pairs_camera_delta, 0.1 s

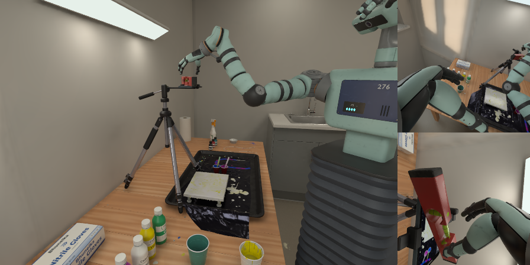R -45 -284 952, -23 57 79, -95 4 -31, 64, tips 13 0 105, 18 77 106, 3 77 106. L 413 -290 471, -12 41 90, 89 -37 28, 81, tips 13 10 103, 18 -89 104, 3 -89 105. Camera 637, -1 -96 -27

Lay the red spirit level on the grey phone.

R: position x=+23 y=-21 z=-16 rotation rx=+0.0 ry=-0.1 rz=+0.1 grip=+7 thumb thumb_x=+0 thumb_y=-3 thumb_z=-1 index index_x=+0 index_y=+4 index_z=+0 middle middle_x=+0 middle_y=+4 middle_z=-1 | L: position x=+0 y=+0 z=+0 rotation rx=+0.0 ry=+0.0 rz=+0.1
